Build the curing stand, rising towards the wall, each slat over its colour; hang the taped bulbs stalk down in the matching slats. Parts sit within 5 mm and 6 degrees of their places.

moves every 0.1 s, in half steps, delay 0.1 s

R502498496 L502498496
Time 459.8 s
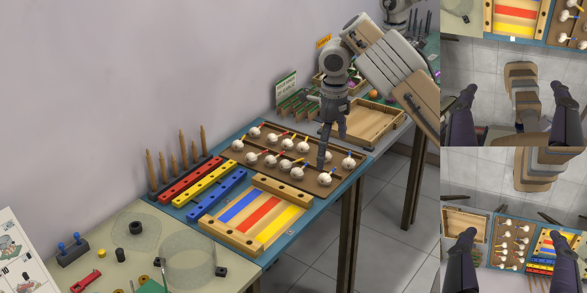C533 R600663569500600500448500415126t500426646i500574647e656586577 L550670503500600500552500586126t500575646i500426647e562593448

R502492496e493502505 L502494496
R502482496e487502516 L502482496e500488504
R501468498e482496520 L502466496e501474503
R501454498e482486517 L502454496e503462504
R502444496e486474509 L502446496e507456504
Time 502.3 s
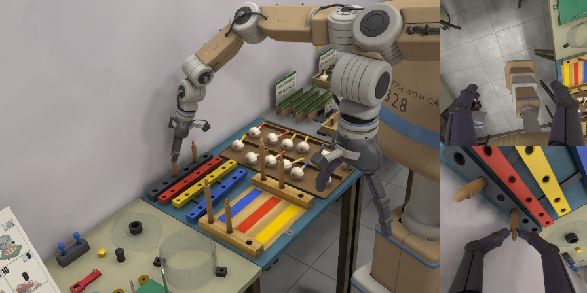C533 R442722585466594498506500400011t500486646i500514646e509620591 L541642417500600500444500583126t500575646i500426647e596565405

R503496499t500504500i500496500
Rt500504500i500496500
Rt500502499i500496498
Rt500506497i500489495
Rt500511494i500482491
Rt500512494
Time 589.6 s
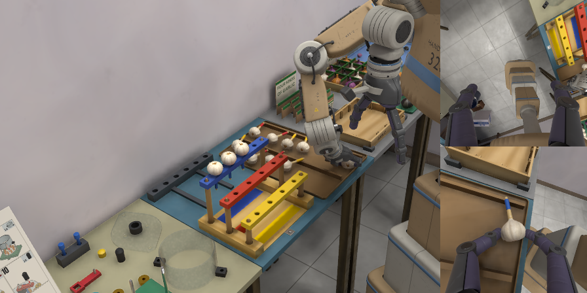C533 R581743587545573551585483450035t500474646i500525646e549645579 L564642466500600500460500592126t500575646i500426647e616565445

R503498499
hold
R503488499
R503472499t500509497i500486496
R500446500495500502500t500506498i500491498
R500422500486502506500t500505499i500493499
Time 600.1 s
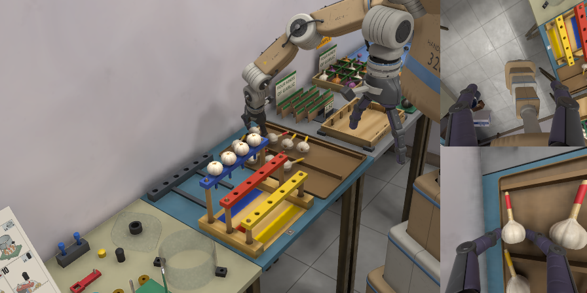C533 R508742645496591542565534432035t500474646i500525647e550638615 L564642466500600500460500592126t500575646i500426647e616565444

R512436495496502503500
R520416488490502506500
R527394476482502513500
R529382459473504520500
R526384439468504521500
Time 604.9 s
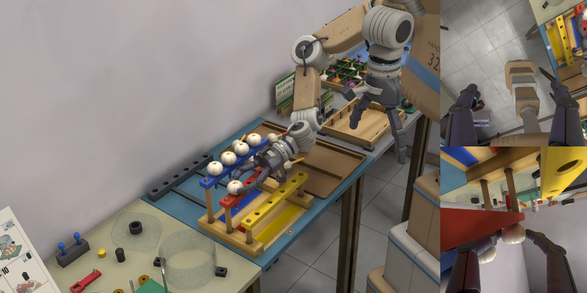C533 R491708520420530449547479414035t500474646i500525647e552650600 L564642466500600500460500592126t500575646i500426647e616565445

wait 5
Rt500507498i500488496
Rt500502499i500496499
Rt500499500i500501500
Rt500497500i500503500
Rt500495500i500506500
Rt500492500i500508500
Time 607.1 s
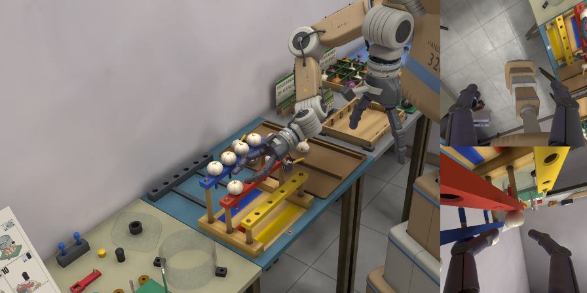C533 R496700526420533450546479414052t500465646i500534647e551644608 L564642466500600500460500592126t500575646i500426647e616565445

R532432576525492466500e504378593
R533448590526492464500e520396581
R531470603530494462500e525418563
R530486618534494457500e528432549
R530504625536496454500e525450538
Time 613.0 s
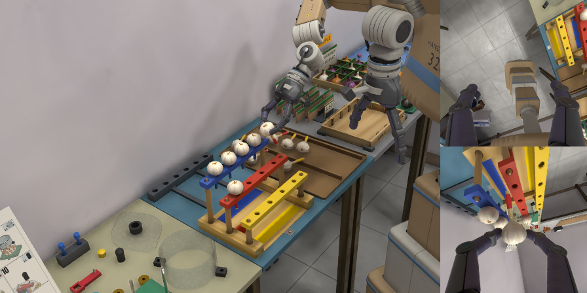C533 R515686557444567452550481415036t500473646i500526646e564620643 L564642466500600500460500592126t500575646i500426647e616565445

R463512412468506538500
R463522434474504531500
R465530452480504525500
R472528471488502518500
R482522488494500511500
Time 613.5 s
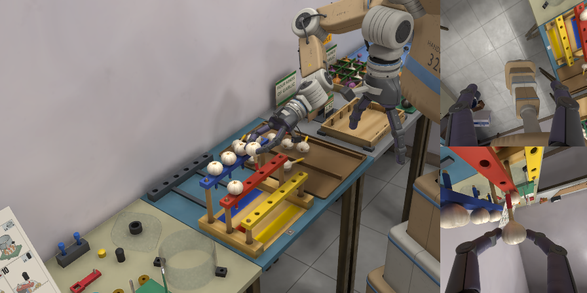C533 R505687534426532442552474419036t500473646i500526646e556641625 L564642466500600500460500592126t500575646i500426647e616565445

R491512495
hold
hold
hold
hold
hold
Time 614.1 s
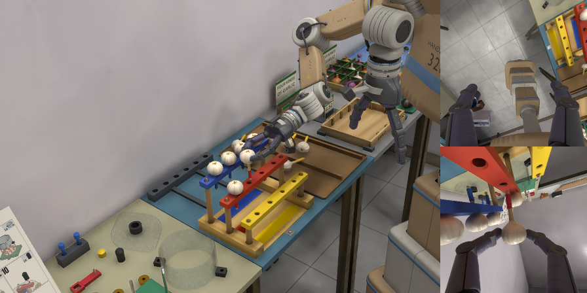C533 R500691532423525441554474420036t500473646i500526646e556645621 L564642466500600500460500592126t500575646i500426647e616565445

R503498499
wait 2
R504498497501500503500
R502506496503500506500
R503512495507500508500
R503518495508500506500
R504522497504502505500
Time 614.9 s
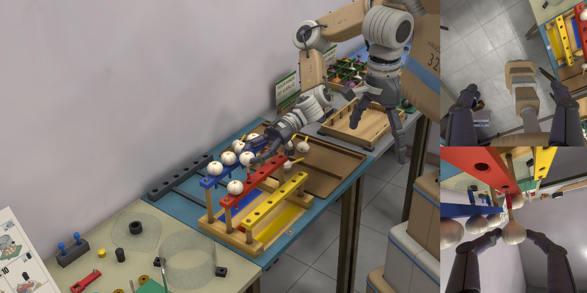C533 R500693531423524441555478419036t500473646i500526646e556647619 L564642466500600500460500592126t500575646i500426647e616565445

R503532499
R503540499
R503542499e503520477
R503542499
R503532499
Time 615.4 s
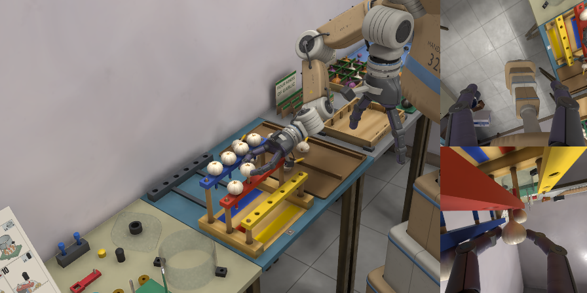C533 R500703531422524442555481418036t500473646i500526646e558652615 L564642466500600500460500592126t500575646i500426647e616565445

R504520500
R504510500
hold
hold
R501498498500500500500
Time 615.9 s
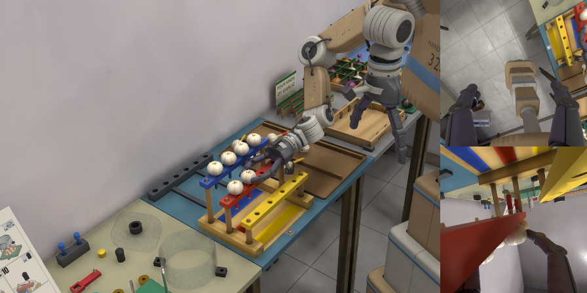C533 R500708531422523442554480418036t500473646i500526646e559656612 L564642466500600500460500592126t500575646i500426647e616565445

hold
R503498499
hold
R503496499
hold
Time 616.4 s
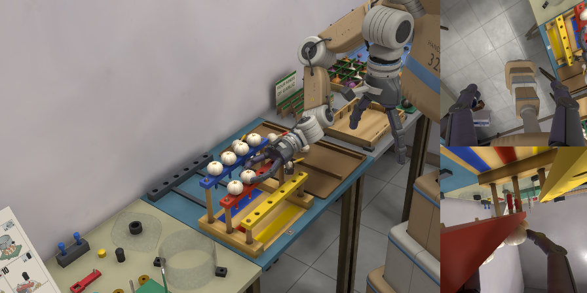C533 R500708531422523442554480418036t500474645i500526646e559656612 L564642466500600500460500592126t500575646i500426647e616565445

hold
hold
Ri500486497
Rt500505499i500493499
Rt500499500i500501500
Rt500497500i500502500
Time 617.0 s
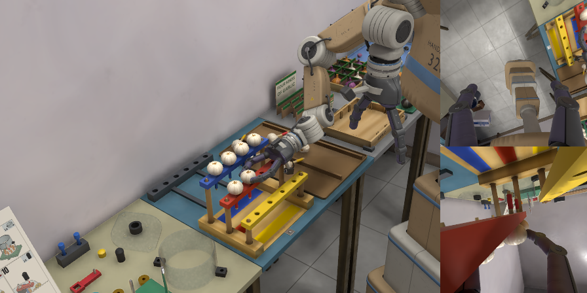C533 R500708531422523442554480418036t500474645i500526646e559655612 L564642466500600500460500592126t500575646i500426647e616565445

Rt500496500i500504500
Rt500494500i500506500
hold
hold
hold
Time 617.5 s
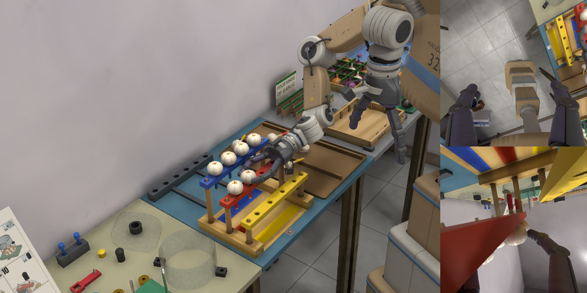C533 R500708531422523442554480418048t500467646i500532646e559655612 L564642466500600500460500592126t500575646i500426647e616565445

hold
hold
R509492505
R520484513503500499500
R533474520
R540462524
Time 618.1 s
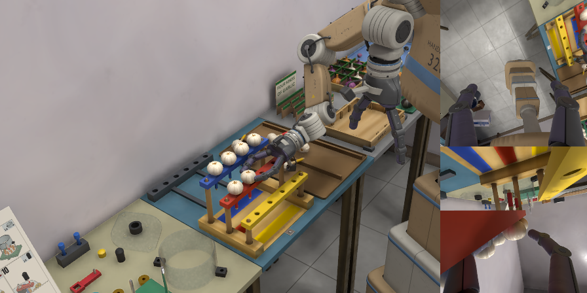C533 R502706533422524443554481418051t500466646i500533646e559654614 L564642466500600500460500592126t500575646i500426647e616565445

R551456536506500492500
R562452554516502479500
R568454575524504468500
R567462595528506461500
R558474599527504462500e532384588
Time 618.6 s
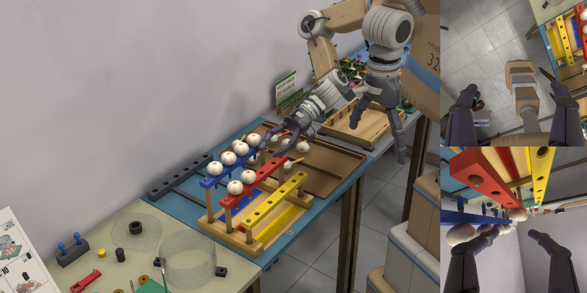C533 R517696548427545449549483414051t500466646i500534646e562642632 L564642466500600500460500592126t500575646i500426647e616565445

R548484596525504466500
R540494594525504466500
R533502599526506464500
R531510612530508462500
R525518622532508458500
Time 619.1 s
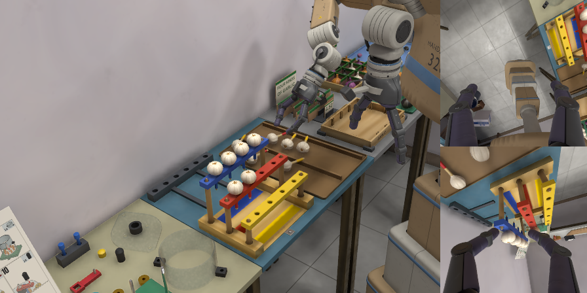C533 R528694572442573463542488410051t500466646i500534646e574618651 L564642466500600500460500592126t500575646i500426647e616565445

R520524627533508456500
R513534627534510454500
R505544621534510457500
R497556612534508457500
R486568606534508454500
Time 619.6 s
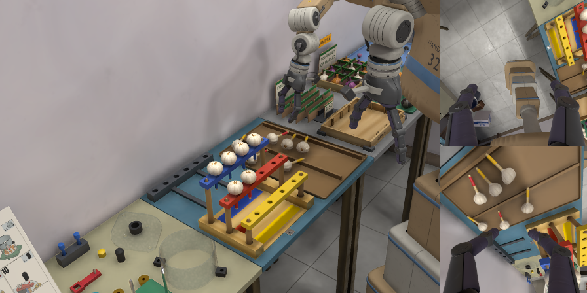C533 R533705608477597493533501405051t500466646i500534646e579615654 L564642466500600500460500592126t500575646i500426647e616566445

R476578591533508456500
R469586574532508461500e394534402
R464582554530506466500
R463570535523506474500
R472554519516504483500
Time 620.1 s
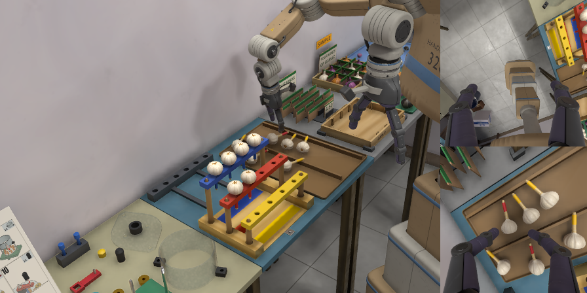C533 R526727629514597519530514406051t500466646i500534646e557622634 L564642466500600500460500592126t500575646i500426647e616565444

R479536509
R489520503504500500500
hold
hold
hold
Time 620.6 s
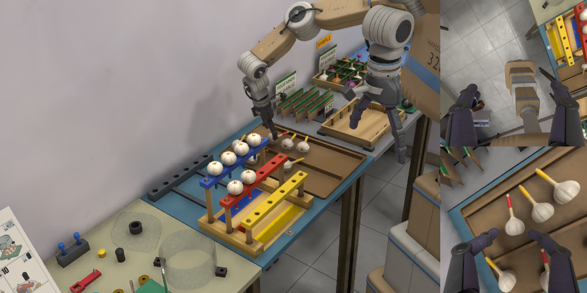C533 R522734631520595524530517406051t500466646i500534646e549632618 L564642466500600500460500592126t500575646i500426647e616565444

R505514503t500502500i500498500
R508532506t500504500i500495500
R509534505
R508526502500500500500t500504500i500495500
R506512501t500504500i500495500
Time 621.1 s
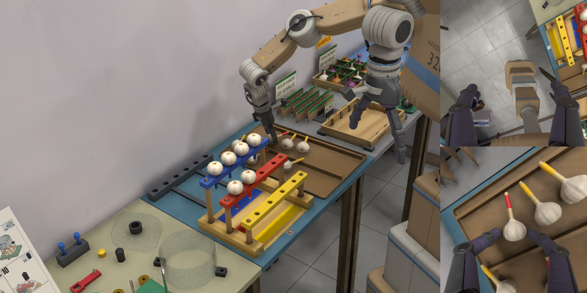C533 R523741632520595524530517406043t500469646i500530647e550636615 L564642466500600500460500592126t500575646i500426647e616565444

Rt500504500i500495500
Rt500504500i500495500
Rt500502500i500496499
Rt500506498i500490497
Rt500510497i500484495
Rt500511497
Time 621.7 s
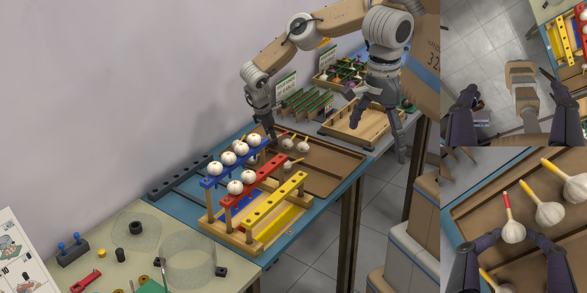C533 R523742632520595524530517406037t500472646i500526646e550638614 L564642466500600500460500592126t500575646i500426647e616565444

R507494499t500511497i500484495
hold
hold
hold
R504480497
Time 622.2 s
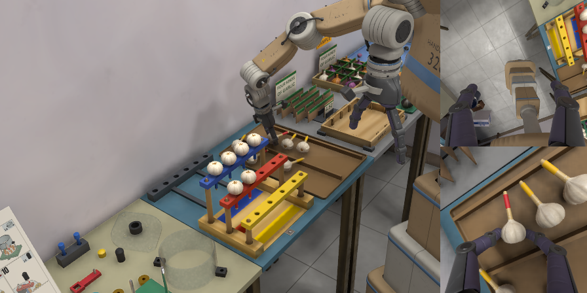C533 R523742633520595524530517406035t500473646i500525646e550638615 L564642466500600500460500592126t500575646i500426647e616565444

R504462497
R505440498497500505500
R506420497492500511500
R505398487483500523500
R504388472478500533500
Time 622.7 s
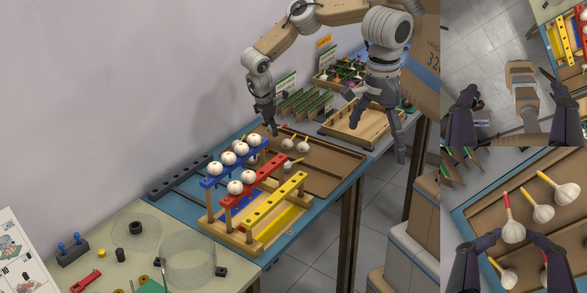C533 R523730632515596521529516406035t500473646i500525646e553627627 L564642466500600500460500592126t500575646i500426647e616565444

R503384456475500539500
R499388443472500539500
R496398427472500539500
R493410417473500538500
R490420404472498539500
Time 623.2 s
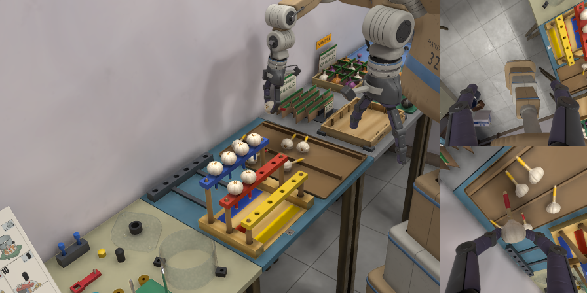C533 R522704622484599502526506404035t500473646i500525646e574614651 L564642466500600500460500592126t500575646i500426647e616565444

R491434398473498538500
R492444389472500539500
R490454383472500539500
R489466381472498539500
R488476382472498539500
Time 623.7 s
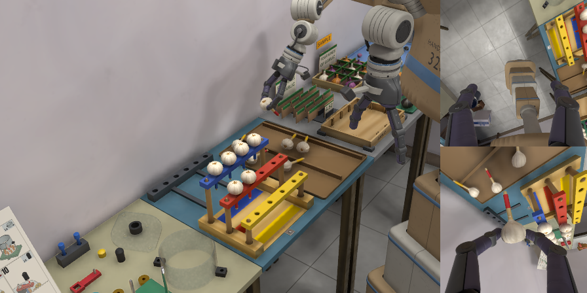C533 R517684591446581477527491404035t500473646i500525646e579613654 L564642466500600500460500592126t500575646i500426647e616565444

R491486395475498534500
R494496410479498530500
R493500421483498527500
R493506424483500527500
R492514430484500525500
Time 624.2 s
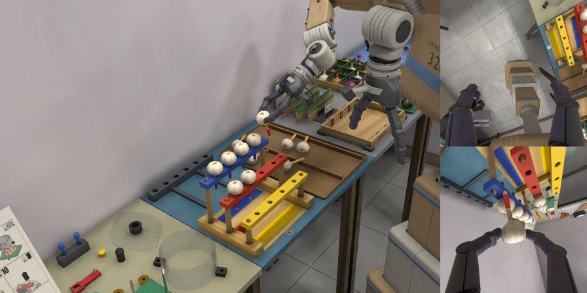C533 R513681563426555462533480408035t500473646i500525646e569621646 L564642466500600500460500592126t500575646i500426647e616565444

R492520434484500525500e473610428
R493528437487500525500
R495536445489502521500
R498536461491502516500
R502530479497500510500
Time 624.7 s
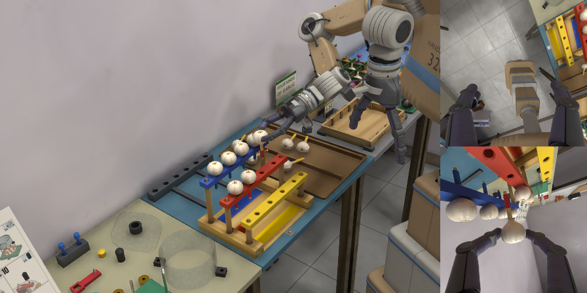C533 R510687546417534456537475411035t500473646i500525646e562646629 L564642466500600500460500592126t500575646i500426647e616565445

R506516489
R505504496499500502500
hold
hold
hold
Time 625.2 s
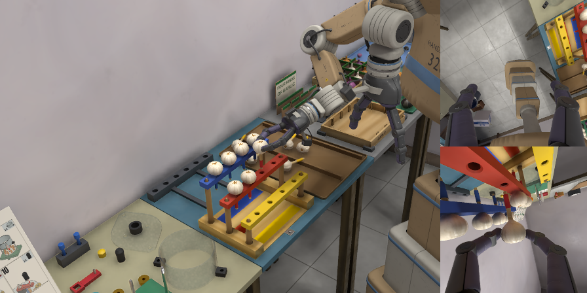C533 R510691543415529455538474411035t500473646i500525646e563652624 L564642466500600500460500592126t500575646i500426647e616565445

hold
R503498499
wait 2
R505506496501500503500
R504514493503500504500
R503518495
R504520497
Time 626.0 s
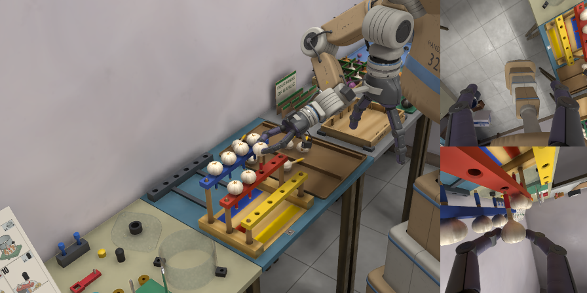C533 R510693542415529456538476411035t500473646i500525646e563653623 L564642466500600500460500592126t500575646i500426647e616565445

R504530497
R504540497
R503542499
R503542499
R504534500e501512485
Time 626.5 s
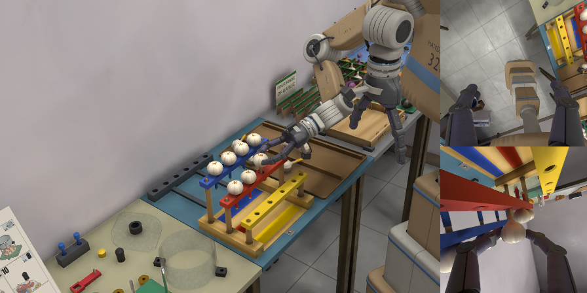C533 R510703542415528456538476411035t500473646i500525646e565657620 L564642466500600500460500592126t500575646i500426647e616565445

R504522500
hold
hold
hold
R503498499500500500500
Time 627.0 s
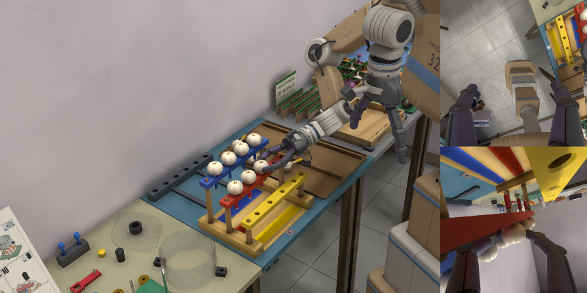C533 R510708542415528456538476411035t500473646i500525646e565659618 L564642466500600500460500592126t500575646i500426647e616565445

hold
R503498499
hold
R503496499t500512497i500485497
hold
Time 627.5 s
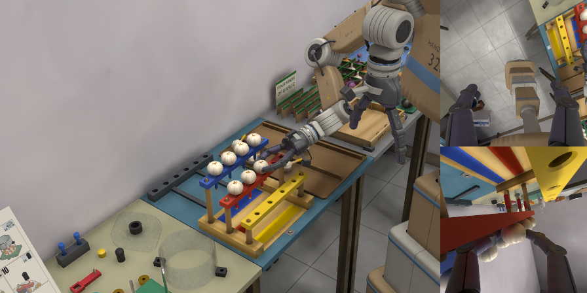C533 R510708542415528456538475411035t500473646i500525646e565659618 L564642466500600500460500592126t500575646i500426647e616565445

hold
hold
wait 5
Rt500506499i500491498
Rt500501500i500499500
Rt500498500i500502500
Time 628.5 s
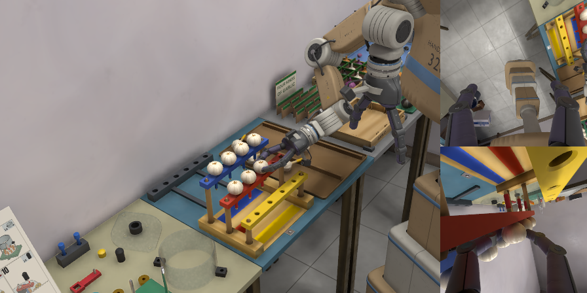C533 R510708542415528456538476411035t500474646i500526647e565659618 L564642466500600500460500592126t500575646i500426647e616565445

Rt500496500i500504500
Rt500493500i500508500
Rt500494500
Ri500504500
Rt500499500
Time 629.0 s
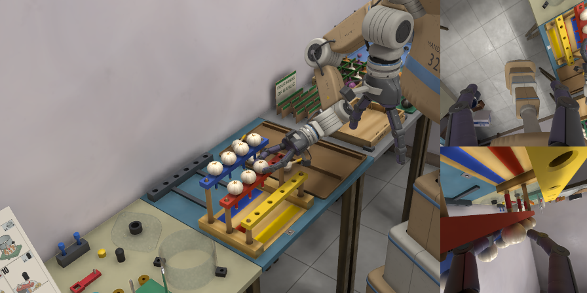C533 R510708542415528456538476411049t500467646i500533647e565659618 L564642466500600500460500592126t500575646i500426647e616565445

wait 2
R508492502
R518486509502500501500
R529478518
R541466522
R549456535501500498500e529492547
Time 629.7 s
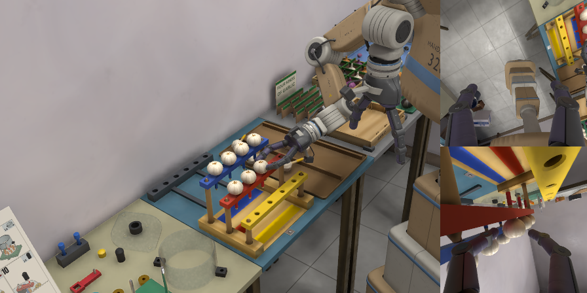C533 R513705544415528456538476411052t500466646i500534647e566659621 L564642466500600500460500592126t500575646i500426647e616565445

R558448556505500496500e546484575
R556452582507498495500e555462593
R543462605508496493500e545424602
R524482620512496491500
R506504624517496484500
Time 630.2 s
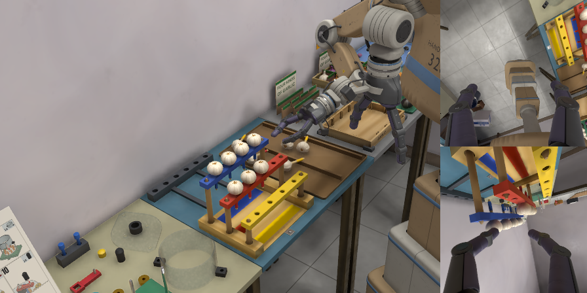C533 R526694563417535456538479410052t500466646i500534647e577649641 L564642466500600500460500592126t500575646i500426647e616565445

R489522617524494477500
R478536600530492469500
R473544581537490465500
R471546562538490464500
R469548549539492462500
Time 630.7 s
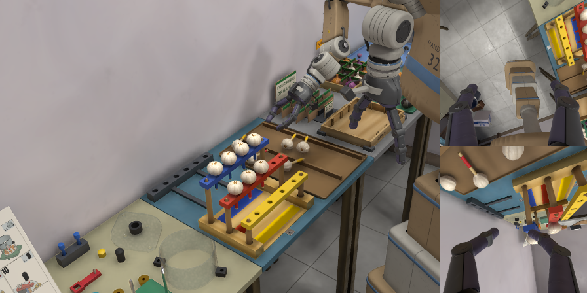C533 R522703591431562463541491409052t500466646i500534647e582618655 L564642466500600500460500592126t500575646i500426647e616566445

R468550539540492460500
R468552526540492460500
R467552519539492462500
R467552510539490462500
R468554501539490462500
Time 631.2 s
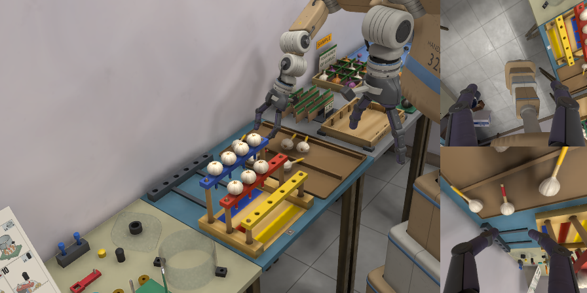C533 R513718603459590486547507412052t500466646i500534647e573625649 L564642466500600500460500592126t500575646i500426647e616566445

R473550495535492464500
R479542493531492471500
R481536492523492478500
R486530492516494488500
R492522494510498494500
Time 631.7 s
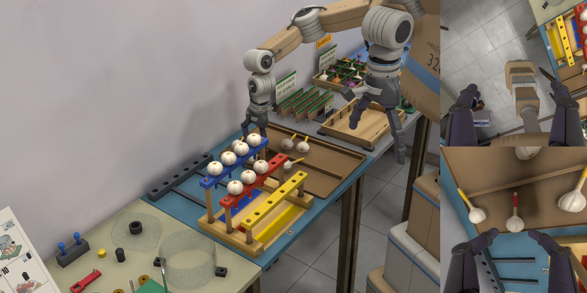C533 R505730604487599510556516419052t500466646i500534647e554637624 L564642466500600500460500592126t500575646i500426647e616565444

R498510495
R502500496
R504496497500498500500
hold
hold
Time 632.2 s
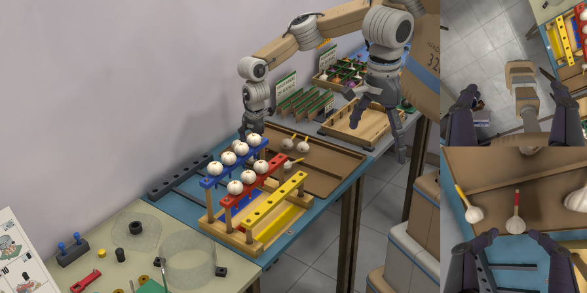C533 R504734603490598514558517420052t500466646i500534647e552639618 L564642466500600500460500592126t500575646i500426647e616565445

R504518502t500505500i500494500
R504538502
R504536502t500505500
R501524503t500505500i500494500
R502512501t500505500i500494500
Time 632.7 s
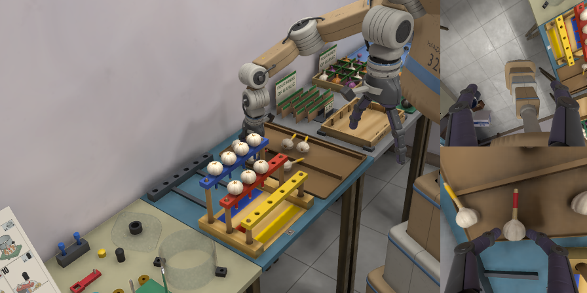C533 R504740604490599514558517420042t500470646i500529647e552643615 L564642466500600500460500592126t500575646i500426647e616565445

Rt500505500i500494500
R505496498t500502500i500496499
Rt500506498i500490497
Rt500511496i500484494
Rt500512496i500483494
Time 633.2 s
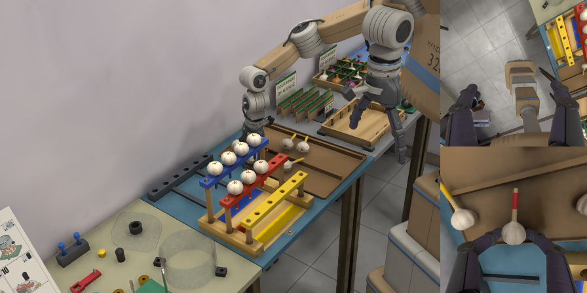C533 R503742604490598514558517420036t500473646i500525647e552644614 L564642466500600500460500592126t500575646i500426647e616565445

Rt500512497
hold
hold
R503492499
R503480499
R503462499499500502500
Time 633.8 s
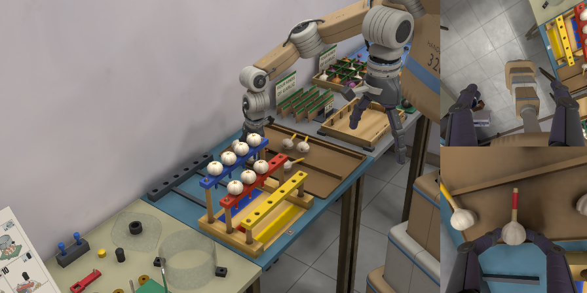C533 R504742604490598514558517420034t500474646i500524646e552644614 L564642466500600500460500592126t500575646i500426647e616565445

R505440498493498510500
R508424498484498517500
R509410496475496525500e542448600
R509402491469496533500
R514398483464494537500
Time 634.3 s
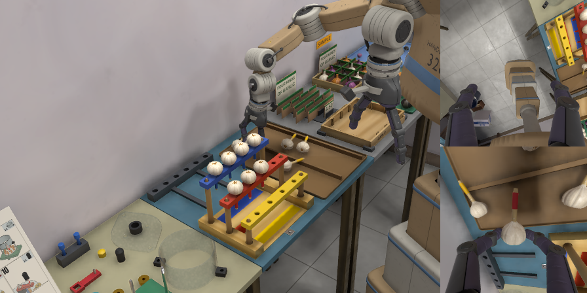C533 R504729603481598507558517420034t500474646i500524646e558635631 L564642466500600500460500592126t500575646i500426647e616565445

R515400476464494537500
R518402467463494539500
R521408457463492539500
R522412446463492539500
R524422438461492538500
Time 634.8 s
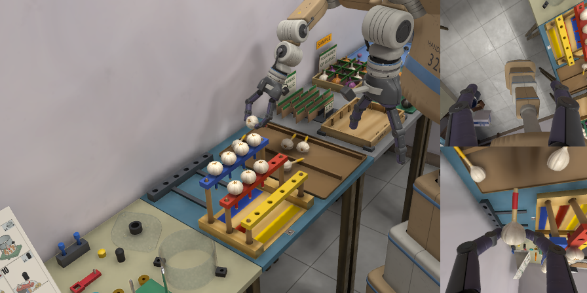C533 R507700595447580473557511419034t500474646i500524646e577618652 L564642466500600500460500592126t500575646i500426647e616566445

R526434430461494538500
R528444422462494541500
R530460414463494539500
R531474412463494539500
R530496414465496540500
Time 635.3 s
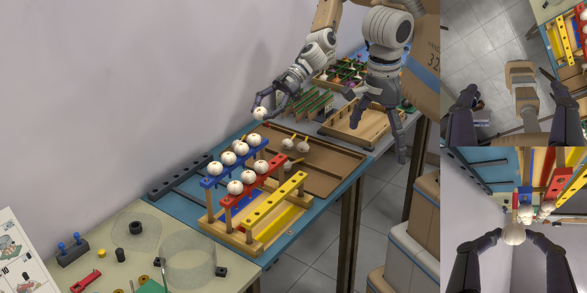C533 R513683575427544448560503420034t500474646i500524646e580619654 L564642466500600500460500592126t500575646i500426647e616566445

R528514418468498539500
R525530432471498532500e490628433
R521538452477498526500e500600436
R514538469486498517500
R509532482494500508500
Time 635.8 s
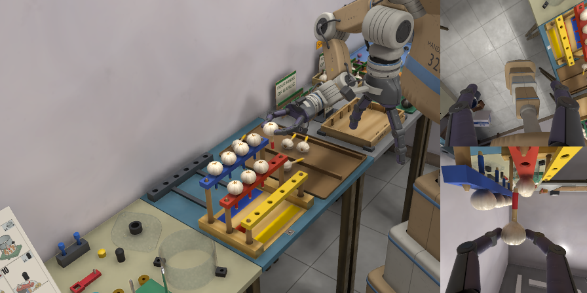C533 R519687556422505438562500422034t500474646i500524646e576650640 L564642466500600500460500592126t500575646i500426647e616565445

R506516494498500504500
hold
R503498499
hold
R503498499
R501504498
